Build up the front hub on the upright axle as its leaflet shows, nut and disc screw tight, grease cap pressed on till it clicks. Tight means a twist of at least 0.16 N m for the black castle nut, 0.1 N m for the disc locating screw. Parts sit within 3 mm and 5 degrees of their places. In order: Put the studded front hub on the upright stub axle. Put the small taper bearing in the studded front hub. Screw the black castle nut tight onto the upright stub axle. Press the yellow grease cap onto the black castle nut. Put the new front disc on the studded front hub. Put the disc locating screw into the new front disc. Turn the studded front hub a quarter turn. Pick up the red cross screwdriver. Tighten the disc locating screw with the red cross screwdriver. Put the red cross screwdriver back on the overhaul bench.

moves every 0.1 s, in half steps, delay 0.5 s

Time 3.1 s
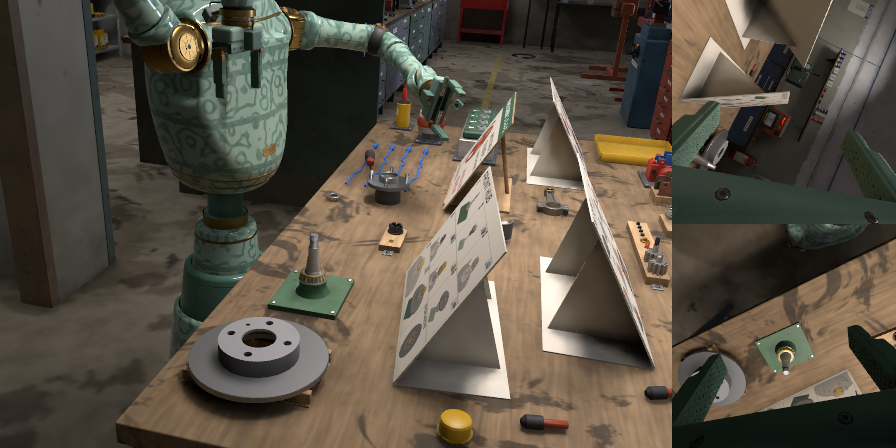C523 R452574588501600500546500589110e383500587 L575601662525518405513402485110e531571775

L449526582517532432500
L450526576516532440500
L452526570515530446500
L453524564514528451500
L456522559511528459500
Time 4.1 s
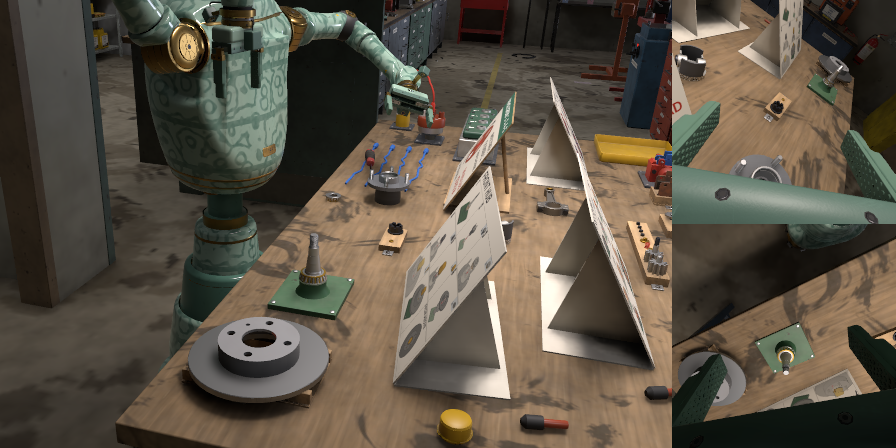C523 R452574588501600500546500589110e383500587 L552614707498529404403477495110e506565802

L491502509503504494500
hold
hold
L502500500
R500500498
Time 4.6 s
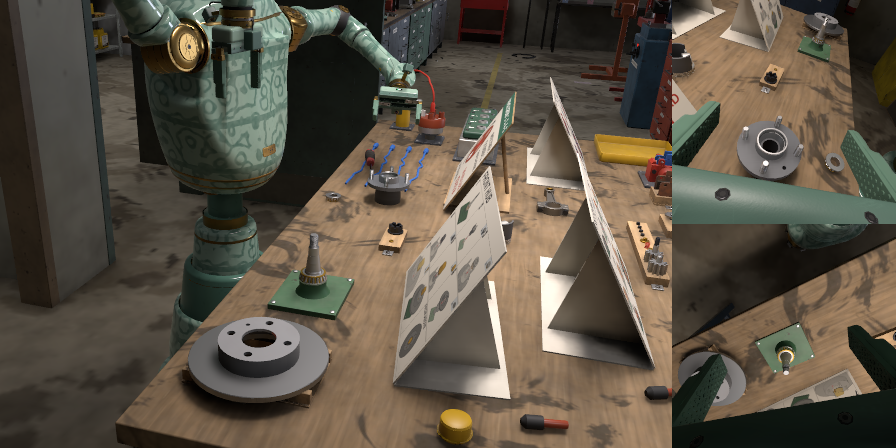C523 R452574588501600500546500589110e383500587 L545618718490537408401499511110e500561805

R503500494499500496500
R508498489497500492500
R513496481496500487500
R519496474494498483500
R524494467491498479500
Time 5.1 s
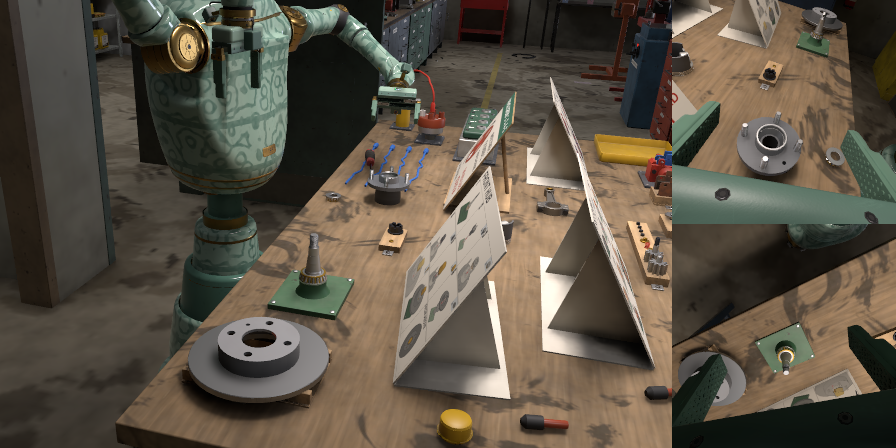C523 R452574588501600500546500589110e383500587 L544618718489538408401500512110e499561806

R530490459489498474500e475522489
R536486454488496468500e471526488
R541482451487496464500
R543478447485494462500
R548472444481492457500e469548476
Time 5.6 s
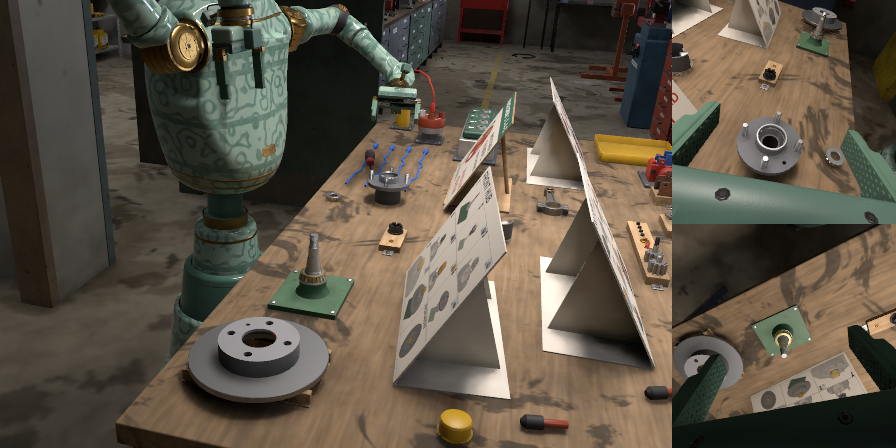C523 R456574583512599496545498589110e380502585 L544618718489538408401500512110e499561806

R552464442480492455500e471550476
R555456447476490450500e473556472
R557448451474486448500e476562471
R556442457473482448500e482568467
R557436467471480446500e488572466
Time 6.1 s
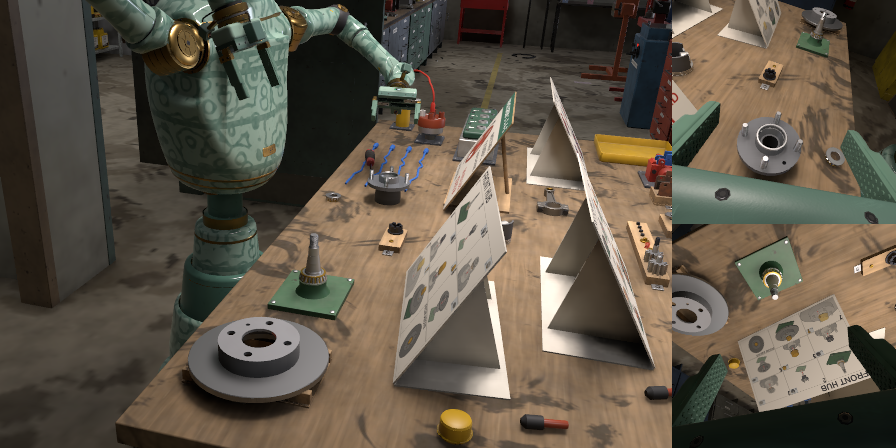C523 R466569570542589486539496592110e373511580 L544618718489538408401500512110e499561806

R557428479467478445500e496572465
R555424493465476445500e507574465
R551420511461472444500e513572465
R545420526457470446500e525572465
R537424537450470449500
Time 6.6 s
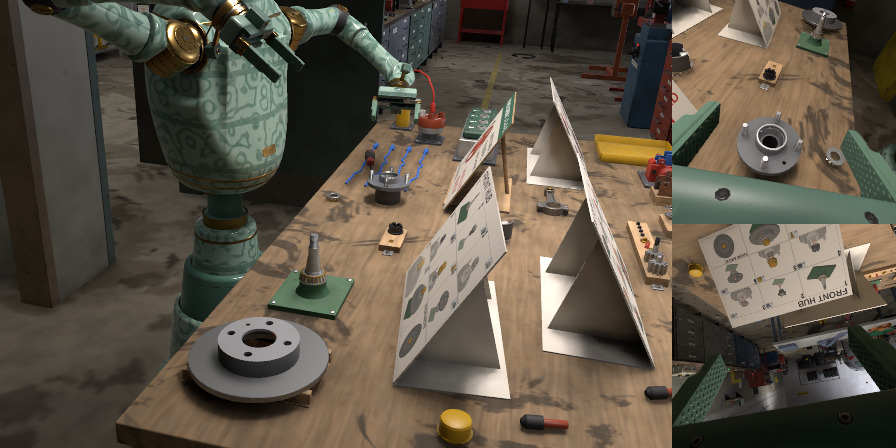C523 R481555556579556477526502597110e366527572 L544618718489538408401500512110e499561806

R533430543440470452500
R529440544429474456500
R524456546421480459500
R522470551414484461500
R521482559412486462500
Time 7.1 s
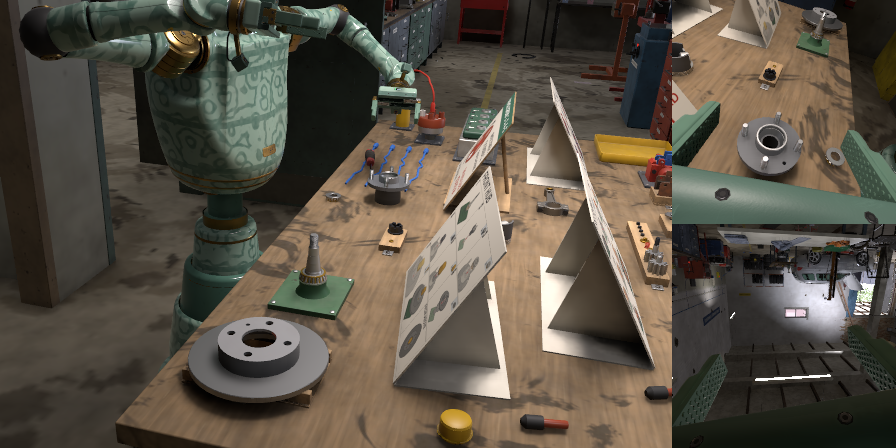C523 R494535558599505490508530595110e369546563 L544618718489538408401500512110e499561806

R522496565414486467500
R523512572415484469500
R523528574415484469500
R523542574417484471500e554512489
R523552570419484473500
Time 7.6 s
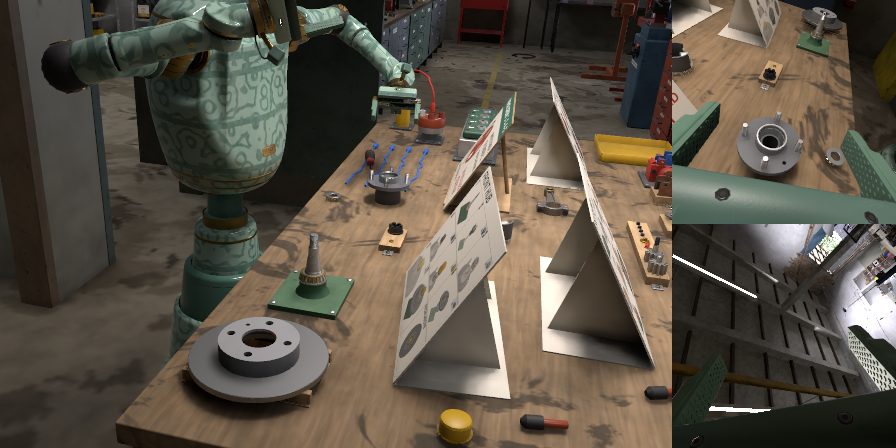C523 R501524571593472521513583554110e380559556 L544618718489538408401500512110e499561806

R522558565421484475500
R523566557422484480500
R522568549426484482500
R519568541432482483500
R518566531435482485500
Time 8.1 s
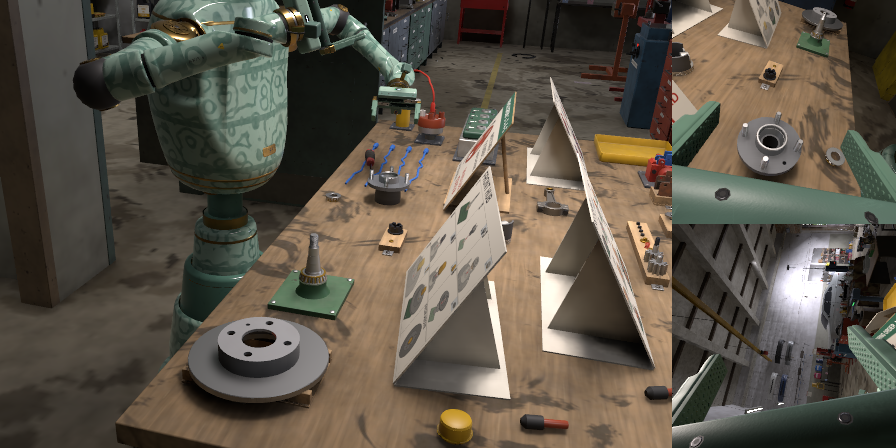C523 R507531590580478556537591483110e395566551 L544618718489538408401500512110e499561806

R519564523439484488500
R518560514445486489500
R515554508451488490500
R514546504457488492500
R512540502460490495500
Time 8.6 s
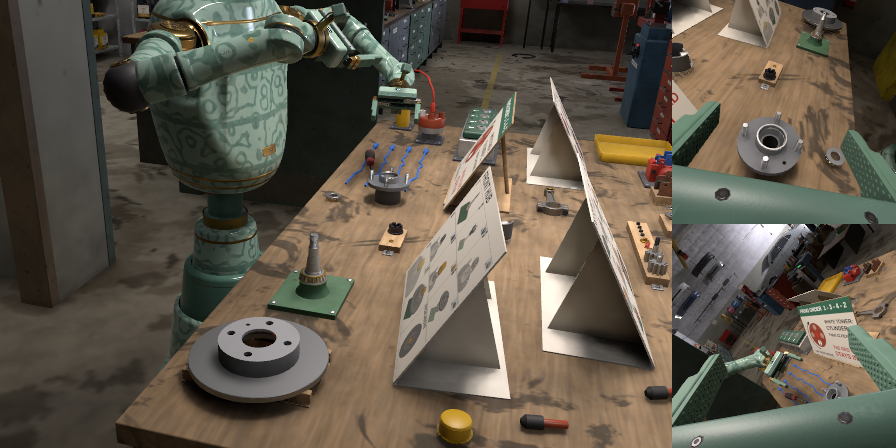C523 R513549604567510573559553439110e408566550 L544618718489538408401500512110e499561806

R510532499466492496500
R506524497474494497500
R504518497482494498500
R502512498488496498500
hold
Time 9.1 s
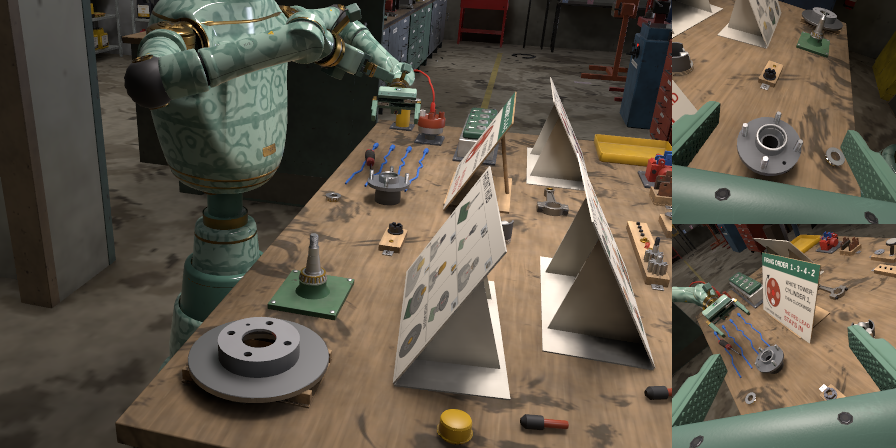C523 R518564606561538570571515431110e418564551 L544618718489538408401500512110e499561806

R500500500498500502500
hold
hold
R500500500
R500508500e502520498 L498508500e502506500
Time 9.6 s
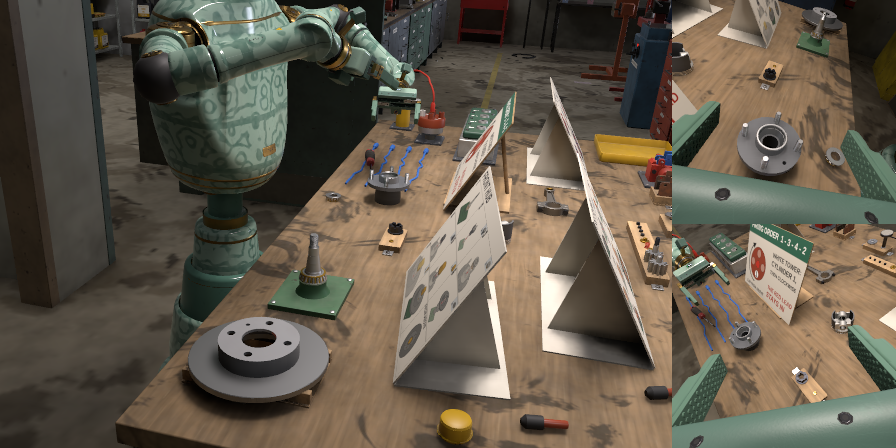C523 R520570605558549565574500433110e422562551 L544618718489538408401500512110e499561806

R500524500e506548499 L498524500e506516497
R502542498e508566499 L500540500e511524495
R502544498e506562499 L502544500e511528493
R500540500e504554497 L500540500e509528495
R498538502e504554497 L500538500500500500500e507530495
R498534500e504554497 L498536500e506528497
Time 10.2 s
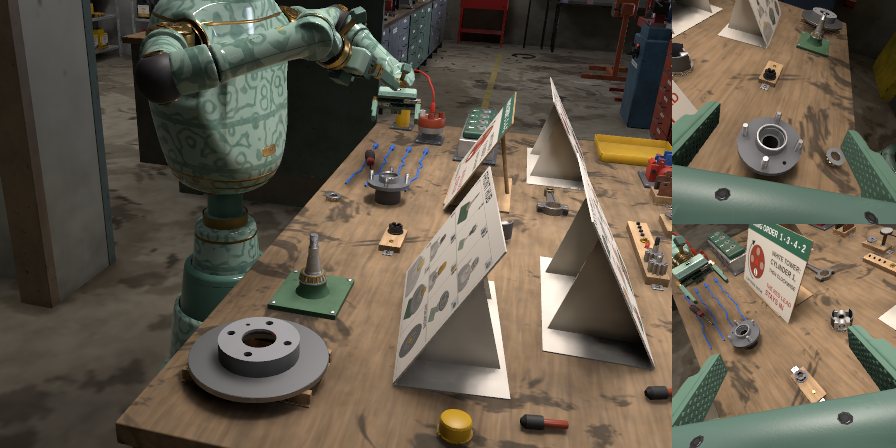C523 R520570605558550564574500433110e422563551 L544619718489538408401500512110e499561806

R500532500502500500500e504550497 L500532500e504526497
R498530500e506550497 L500530500e504524497
R498522502500500498500e508548497 L498522500e503518496
R498508502e504530497
Re506512501 L498498502
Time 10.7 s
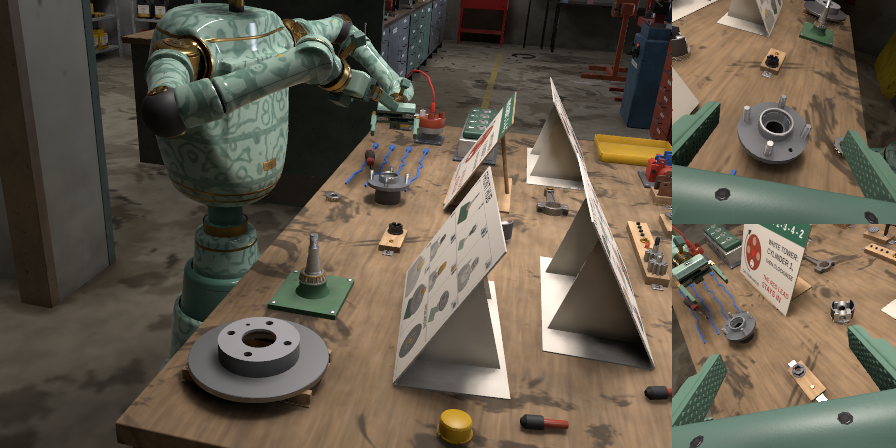C523 R520582605558551564574500433110e424579551 L544630718489538408401500512110e502569804

hold
hold
hold
L499534492500500500490
L496564483
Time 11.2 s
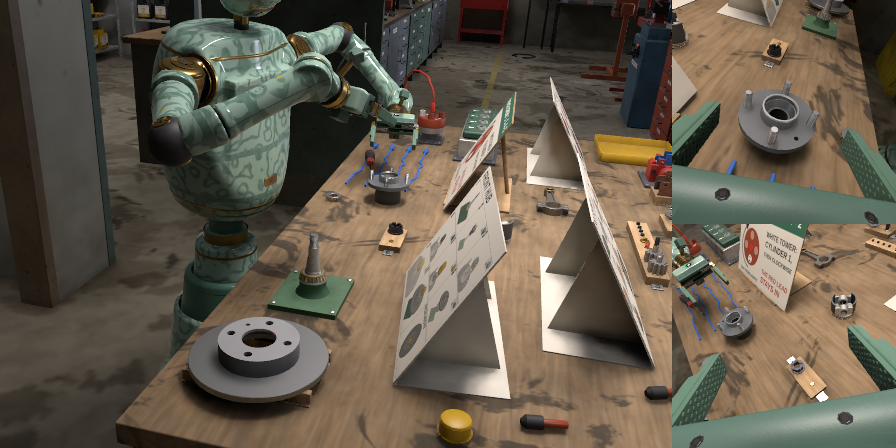C523 R520589605558550564574500433110e426591550 L544637718489538408401500512110e503574804

L496574481
L494574481500498500500
L495572479
L495566477
L494550467
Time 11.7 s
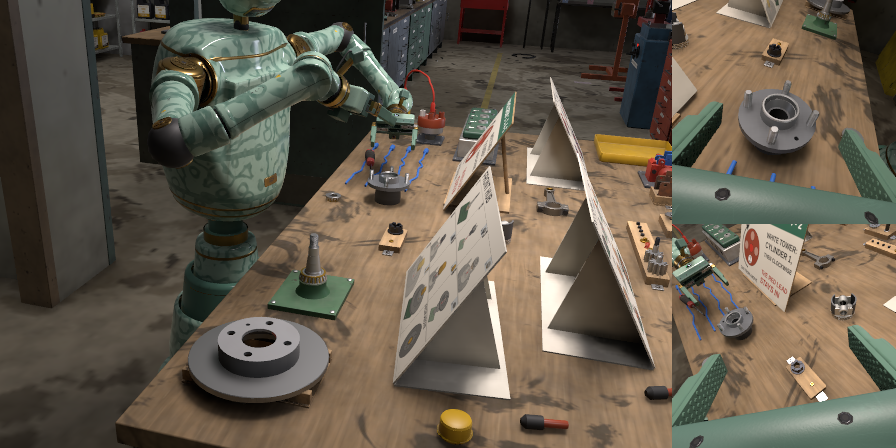C523 R520588605558550564574500433110e426591550 L544639717489538408401500512100e504575803

L495534459
L494524453
L494520451
L494518451500498500500
L496518455
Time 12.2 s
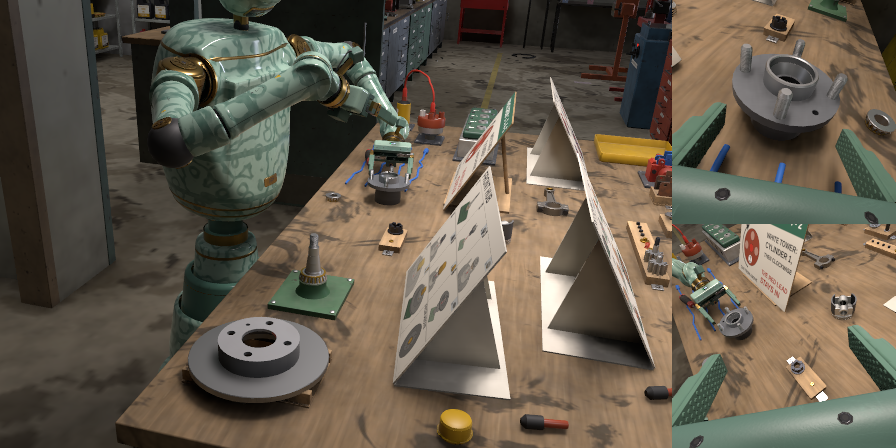C523 R520588605558550564574500433110e426591550 L543659712490537408401500511100e510589799

L496510471
hold
hold
hold
L500500500500500498478
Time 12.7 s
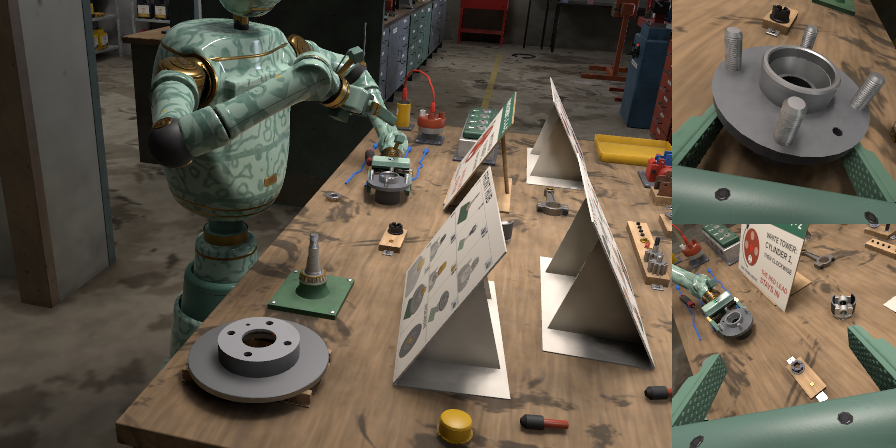C523 R520588605558550564574500433110e426591550 L541666699490537408401500511100e514599794

hold
L500500500500500500500
hold
L498494498494500501500
L499486494484500502500
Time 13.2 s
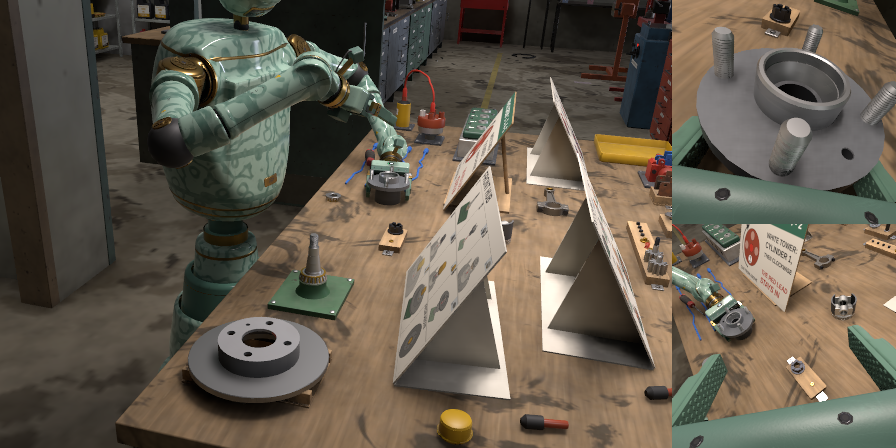C523 R520588605558550564574500433110e426591550 L541668695491537408401500510096e515601793

L499480492477500503500
L499476490473500503500
R498498500 L499472490473500503500
L497466490475500503500
L497460492475500503500
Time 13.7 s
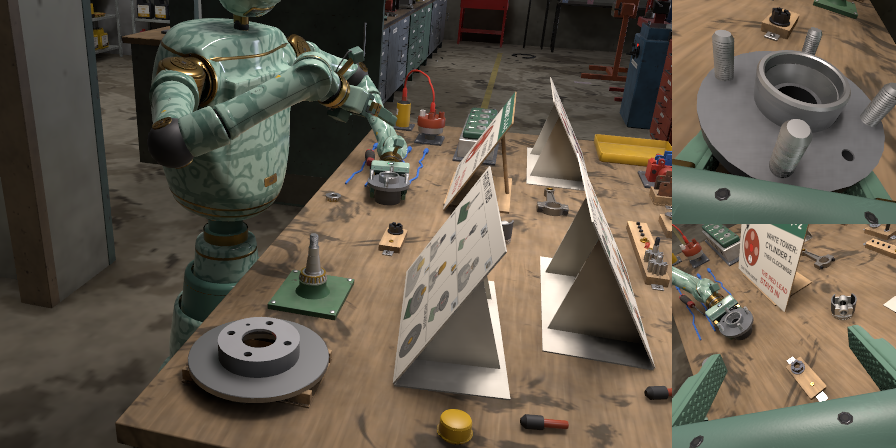C523 R520588605558550564574500433110e426591550 L541667695490534406401500510078e515602793

L499458496475500503500
L501456496480500501467
hold
hold
hold
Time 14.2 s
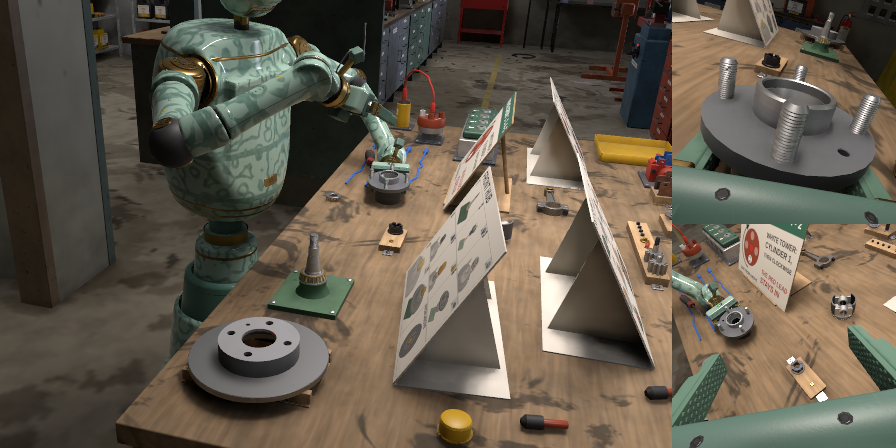C523 R520588605558550564574500433110e426591550 L541661692490511401401500510078e514607791

hold
hold
L496482499
L496468497
L497448494498502502500
L495422489496506501500
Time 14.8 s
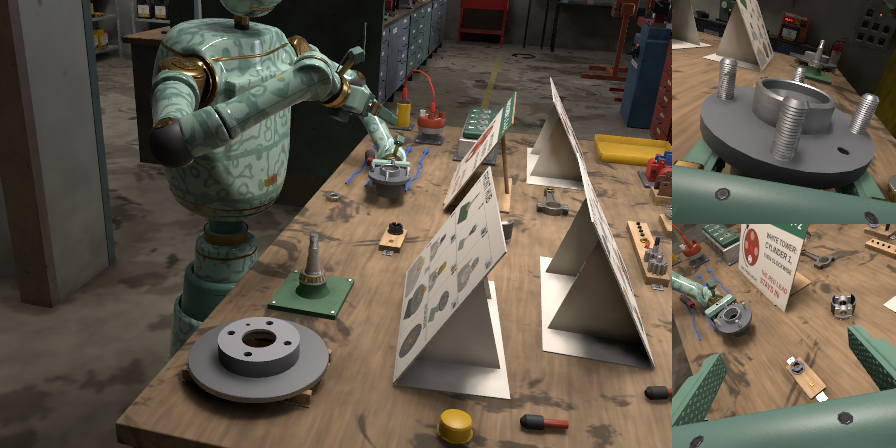C523 R520588605558550564574500433110e426591550 L541656692490501401401500510071e513609791

L493406477496512499500
L489400464496516499500
L488404456496520501500
L488410452496520501500e527492481
L487426444496520499500e532506470
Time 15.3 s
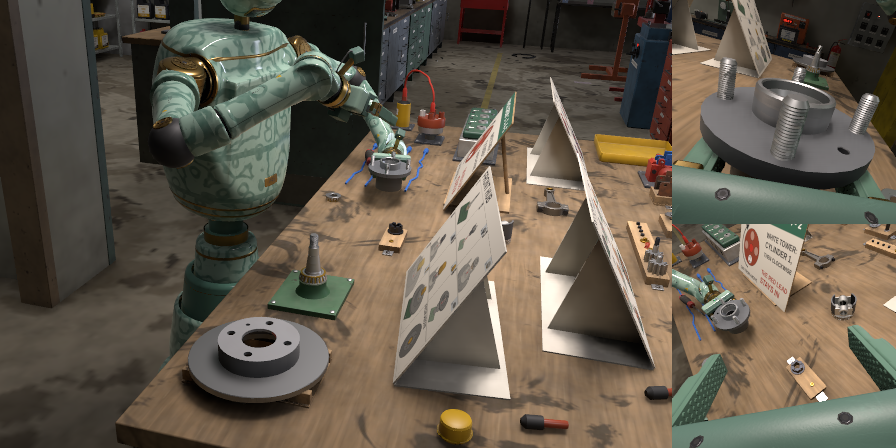C523 R520588605558550564574500433110e426591550 L541649691489501401401499511071e513606793

L484442433496520499500e538518459
L482460423496518501500e544528443
L481474413496518501500e548534430
L482484409496518501500e547534417
L483490413496518499500
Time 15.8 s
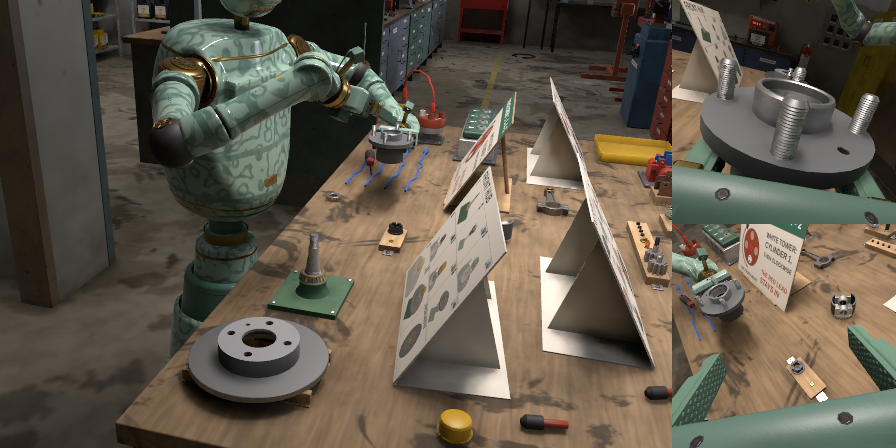C523 R520589605558550564574500433110e426592550 L538626680472499404404499528071e517599792

L486492434498512500500
L489494458498506502500
L494492481498502502500
hold
L500492500498500500500
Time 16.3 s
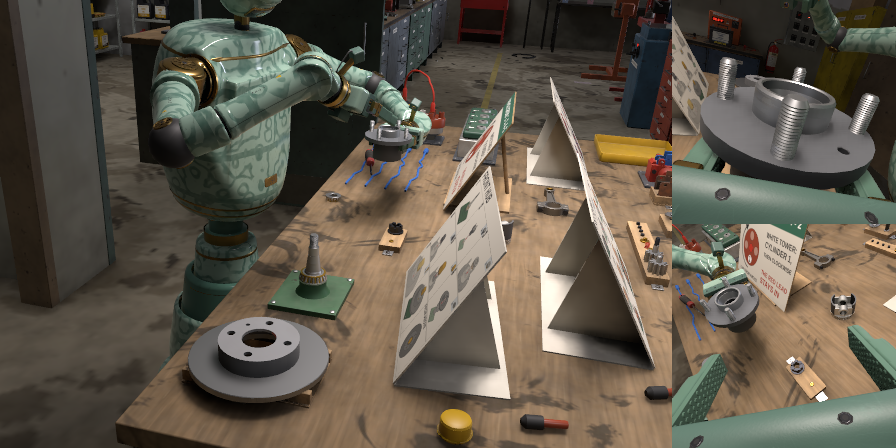C523 R520588605558550564574500433110e426591550 L533619658454497411411500546071e529607775

hold
hold
hold
L496492501
B500499500
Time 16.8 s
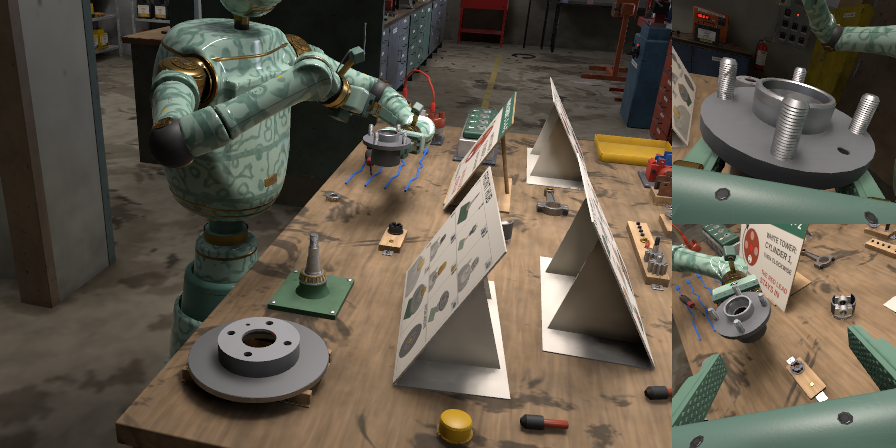C523 R520588605558550564574500433110e426591550 L532619650450497413413500550071e534610765

B500495502
B500489504
B500484506
B499479508
B499473510
B500468512
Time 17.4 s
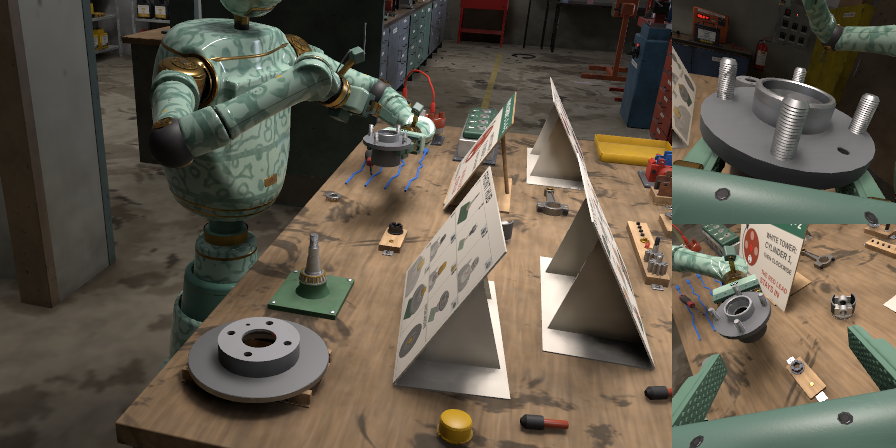C523 R520588605558550564574500433110e426591550 L532619650450497413413500550071e533610764

L496492497 B500463514
B500459515
B500455516
B499452518
B499448520
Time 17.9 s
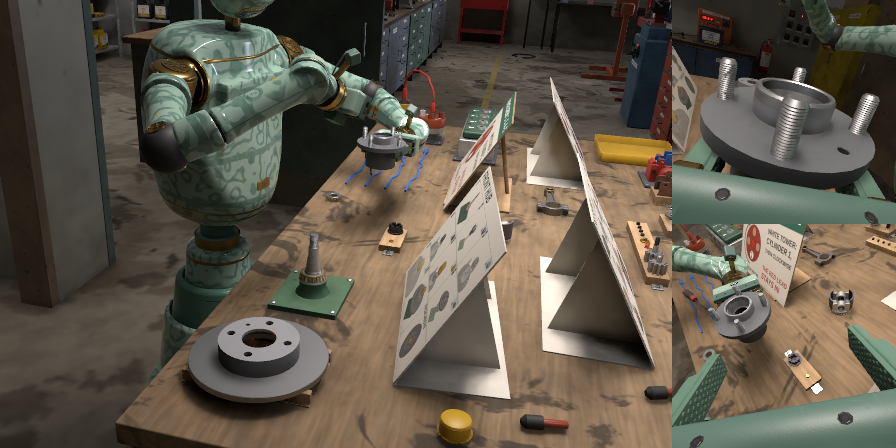C523 R517588598556550566576500435110e425591541 L528619643453497412412500547071e527610758

B500445520
B500443521
B500441522
B500440522
B500439523
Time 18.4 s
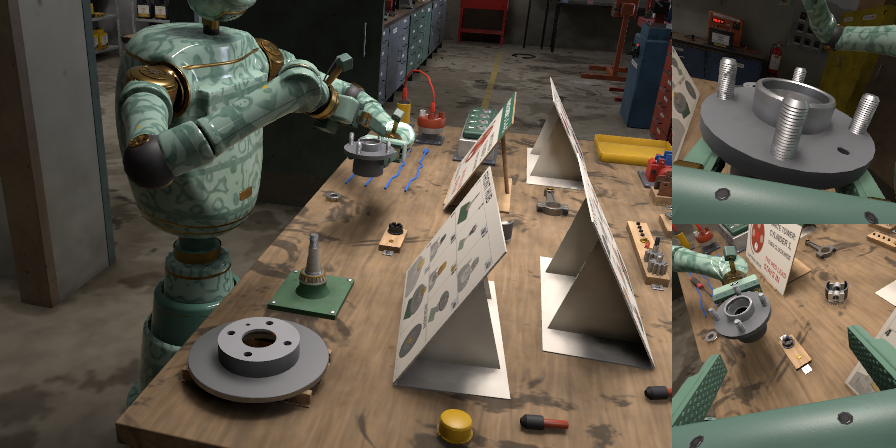C523 R512589582552550569580500440110e423591521 L519619628458497409409500542071e512610744

B500438523
B500439522
B500440522
B500441522
B500443521
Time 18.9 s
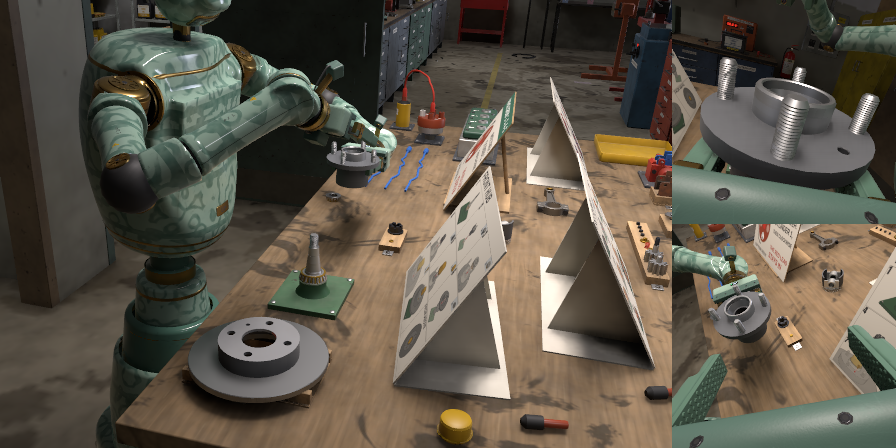C523 R506588561546550573585500447110e423591493 L510619607466497406406500534071e493610722

B500446520
B499448519
B499451518
B500455517
B500459515
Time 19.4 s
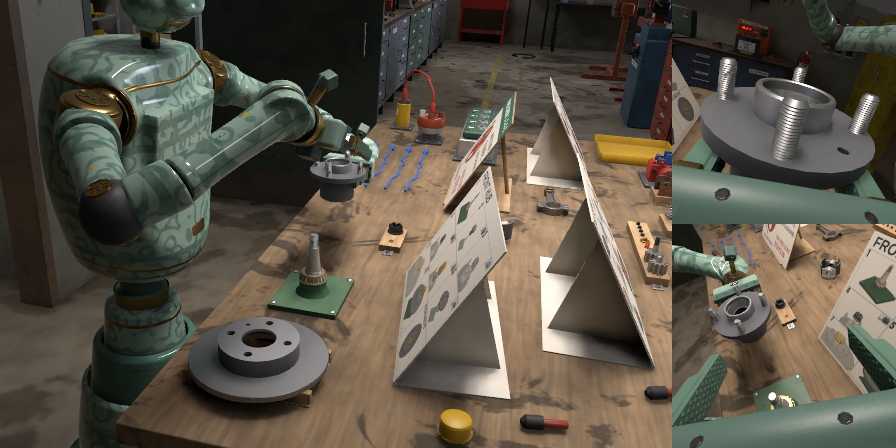C523 R502589539539550577589500454110e425591464 L502619585474497404403500526071e476610698

B500464514
B500469512
B499473510
B499478508
B500484506
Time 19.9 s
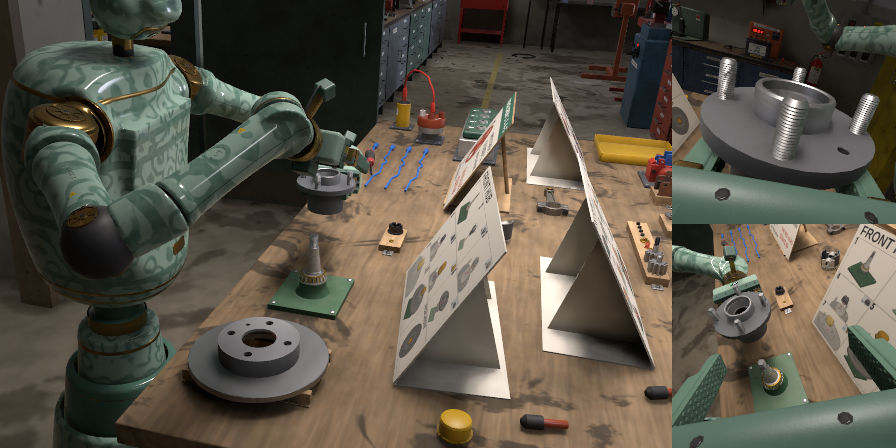C523 R500588520534550580592500461110e429591440 L497619566481497402402500519071e462610677

B500490504
hold
hold
hold
hold
